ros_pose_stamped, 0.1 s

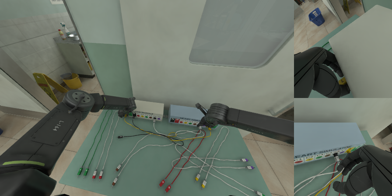R 432 -311 172, 1 30 -95, 49 -83 -26, 19, tips 12 23 104, 20 55 105, 5 55 105, -9 34 55, -18 33 50. L 588 172 46, 13 -16 -98, -16 -98 14, 19, tips 8 -24 103, 19 -56 105, 5 -57 105, -8 -35 49, -19 -35 44. Base. Camera 135 -1 695, 70 0 -71, 1 -100 0
right_pose: {position: {x: 0.4324, y: -0.3114, z: 0.1725}, orientation: {x: -0.957, y: -0.248, z: -0.042, w: 0.148}}
right_gripper: {position: 0.0194}
right_thumb: {thumb_x: 0.0119, thumb_y: 0.0234, thumb_z: 0.1041}
right_index: {index_x: 0.0197, index_y: 0.0553, index_z: 0.1053}
right_middle: {middle_x: 0.0050, middle_y: 0.0553, middle_z: 0.1048}
right_ring: {ring_x: -0.0087, ring_y: 0.0341, ring_z: 0.0554}
right_little: {little_x: -0.0183, little_y: 0.0331, little_z: 0.0496}
left_pose: {position: {x: 0.5880, y: 0.1725, z: 0.0464}, orientation: {x: 0.992, y: -0.074, z: 0.071, w: 0.074}}
left_gripper: {position: 0.0193}
left_thumb: {thumb_x: 0.0084, thumb_y: -0.0244, thumb_z: 0.1030}
left_index: {index_x: 0.0189, index_y: -0.0562, index_z: 0.1050}
left_middle: {middle_x: 0.0047, middle_y: -0.0566, middle_z: 0.1054}
left_ring: {ring_x: -0.0083, ring_y: -0.0349, ring_z: 0.0495}
left_little: {little_x: -0.0187, little_y: -0.0351, little_z: 0.0440}
base: {forward: 0.0000, left: 0.0000, turn_left: 0.000}

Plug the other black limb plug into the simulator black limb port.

right_pose: {position: {x: 0.4325, y: -0.3116, z: 0.1723}, orientation: {x: -0.957, y: -0.248, z: -0.041, w: 0.148}}
right_thumb: {thumb_x: 0.0121, thumb_y: 0.0234, thumb_z: 0.1041}
right_index: {index_x: 0.0200, index_y: 0.0556, index_z: 0.1053}
right_middle: {middle_x: 0.0050, middle_y: 0.0558, middle_z: 0.1047}
right_ring: {ring_x: -0.0087, ring_y: 0.0341, ring_z: 0.0556}
right_little: {little_x: -0.0176, little_y: 0.0333, little_z: 0.0490}
left_pose: {position: {x: 0.5639, y: 0.1779, z: 0.0788}, orientation: {x: 0.989, y: -0.101, z: 0.073, w: 0.076}}
left_gripper: {position: 0.0194}
left_thumb: {thumb_x: 0.0120, thumb_y: -0.0236, thumb_z: 0.1045}
left_index: {index_x: 0.0198, index_y: -0.0550, index_z: 0.1055}
left_middle: {middle_x: 0.0054, middle_y: -0.0553, middle_z: 0.1056}
left_ring: {ring_x: -0.0083, ring_y: -0.0339, ring_z: 0.0543}
left_little: {little_x: -0.0177, little_y: -0.0331, little_z: 0.0488}
base: {forward: -0.0001, left: 0.0001, turn_left: 0.001}
